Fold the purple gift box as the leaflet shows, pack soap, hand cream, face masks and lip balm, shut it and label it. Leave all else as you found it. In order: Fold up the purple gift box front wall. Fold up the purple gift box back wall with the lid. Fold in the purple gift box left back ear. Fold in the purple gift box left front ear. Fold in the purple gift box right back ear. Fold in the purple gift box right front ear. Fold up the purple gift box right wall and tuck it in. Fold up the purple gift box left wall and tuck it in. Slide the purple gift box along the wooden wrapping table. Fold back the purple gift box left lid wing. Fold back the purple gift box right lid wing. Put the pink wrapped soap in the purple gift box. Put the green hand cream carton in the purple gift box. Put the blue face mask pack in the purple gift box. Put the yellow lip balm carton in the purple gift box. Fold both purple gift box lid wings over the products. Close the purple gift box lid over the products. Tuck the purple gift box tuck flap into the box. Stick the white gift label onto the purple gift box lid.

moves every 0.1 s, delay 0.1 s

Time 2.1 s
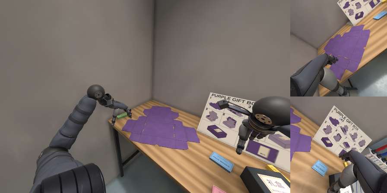C523 R599576323500600500573500568096t515488623i521606624m504606625r487607622l472604602e613550235 L468583369500600500427500432096t515512623i521394624m504394625r487393622l472396602e408591317 E547523

hold
R500499500 L500499500
R500495500e500495500 L500495500e500495500
R500490500e500490500 L500490500e500490500
R500486499e500486500 L500486499e500486499
R500483499e500483500 L500483499e500483499
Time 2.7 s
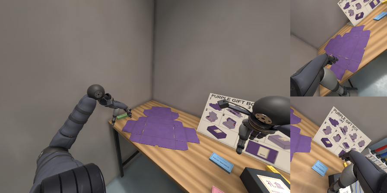C523 R599575323500600500573500568096t515488623i521606624m504606625r487607622l472604602e613550235 L468583369500600500427500432096t515512623i521394624m504394625r487393622l472396602e408591317 E547523

R500479500e500479500 L500479500e500479500
R500475500e500477500 L500475500e500477502
R500473500e499476500 L500473500e500476503
R500476500e500478500 L500477500e500478502
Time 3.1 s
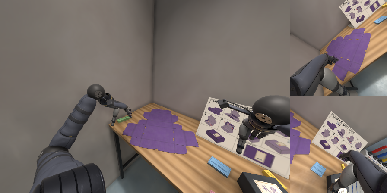C523 R599575323500600500573500568096t515488623i521606624m504606625r487607622l472604602e613550235 L468582369500600500427500432096t515512623i521394624m504394625r487393622l472396602e408591318 E547523

R500481500e500481500 L500481500e500481500
R500482500e500482500 L500482499e500482499
R500480500e500480500 L500480499e500480500
R500480499e500480499 L500480500e500480500
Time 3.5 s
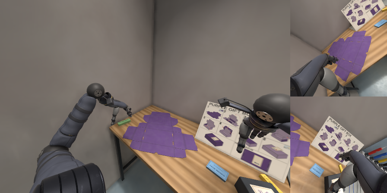C523 R599574323500600500573500568096t515488623i521606624m504606625r487607622l472604602e613549235 L468581369500600500427500432096t515512623i521394624m504394625r487393622l472396602e408590318 E547523

R500482499e501481499 L500481500e500481500
R500483500e500482500 L500482500e500482499
R500480500e500481500 L500480500e500480500
R500480500e500480500 L500480500e500480500
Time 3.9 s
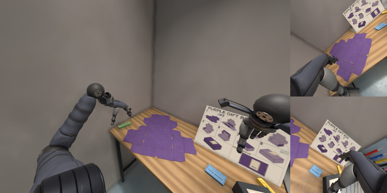C523 R599574323500600500573500568096t515488623i521606624m504606625r487607622l472604602e613549235 L468581369500600500427500432096t515512623i521394624m504394625r487393622l472396602e408590318 E547523

R500479500e500479500 L500479499e500480500
R501480499e500480500 L500480499e500480500
R500481499e500481500 L500481500e500481500
R500481500e500481500 L500481500e500481500
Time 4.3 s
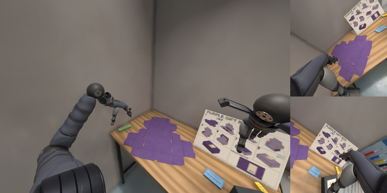C523 R599574323500600500573500568096t515488623i521606624m504606625r487607622l472604602e613549235 L468581369500600500427500432096t515512623i521394624m504394625r487393622l472396602e408590318 E547523

R500481500e500481500 L500481500e500481500
R500480500e500481500 L500481500e500481500
R500480500e500481500 L500480499e500481500
R500481500e500481500 L500480499e500481500
